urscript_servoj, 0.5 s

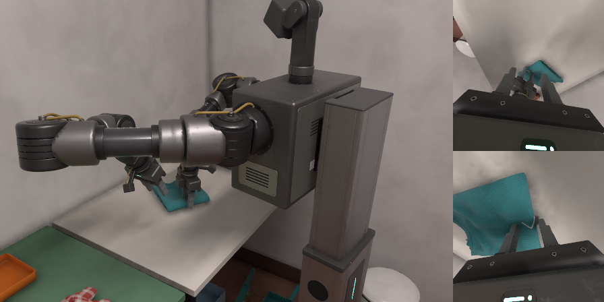R joints 87 -10 -117 87 -69 -11 119, 466 27 31, 16 -6 -98, -92 34 -17, 42. L joints 96 57 -106 133 -50 -3 84, 408 209 174, 10 -48 -87, 98 18 1, 50. Torso joints 746. Base. Camera -437 852 764, 60 -69 -40, -75 -66 1
servoj([1.5113, -0.1820, -2.0337, 1.5200, -1.1980, -0.1911, 2.0689]) # right
rq_move(158) # right
servoj([1.6770, 0.9928, -1.8541, 2.3269, -0.8797, -0.0514, 1.4628]) # left
rq_move(138) # left
set_torso([0.746])
set_base([0.000, 0.000, 0.0000])

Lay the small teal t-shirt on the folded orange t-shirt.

servoj([1.4839, -0.1932, -2.0511, 1.4879, -1.1860, -0.2051, 2.0537]) # right
servoj([1.6720, 1.0204, -1.8516, 2.3606, -0.8748, -0.0656, 1.4785]) # left
set_base([0.000, 0.000, -0.0003])
